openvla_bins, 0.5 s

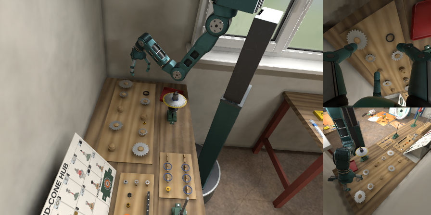R -155 -250 1363, -10 75 66, 54 59 -59, 105, tips 0 -61 152, 53 30 153, -53 30 153. Base. Camera 914, 11 -74 -66

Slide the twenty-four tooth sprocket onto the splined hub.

73 147 181 126 134 133 181 128 128 128 128 128 128 128 128 128 128 128 128
